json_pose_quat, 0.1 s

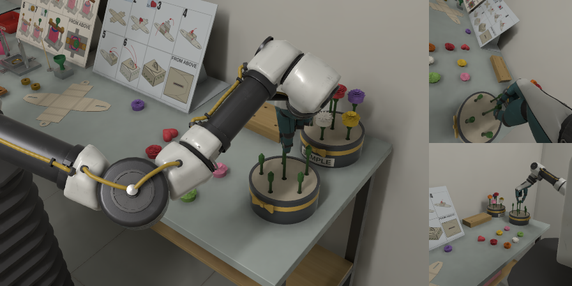R 480 -525 153, 0 0 -100, 76 64 0, 1, tips 15 36 125, 16 59 126, 6 45 64, -10 42 57, -22 41 52. Base. Camera -171 -877 725, 61 50 -61, 60 -80 -5
{"arm": {"position": [0.480, -0.525, 0.153], "rotation": [0.000, 0.422, 0.907, 0.000], "gripper": 0.001, "thumb": [0.015, 0.036, 0.125], "index": [0.016, 0.059, 0.126], "middle": [0.006, 0.045, 0.064], "ring": [-0.010, 0.042, 0.057], "little": [-0.022, 0.041, 0.052]}, "base": [0.000, 0.000, 0.000]}

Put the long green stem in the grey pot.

{"arm": {"position": [0.479, -0.526, 0.155], "gripper": 0.000, "thumb": [0.015, 0.039, 0.124], "index": [0.016, 0.056, 0.125], "middle": [0.006, 0.044, 0.064], "little": [-0.021, 0.041, 0.053]}}
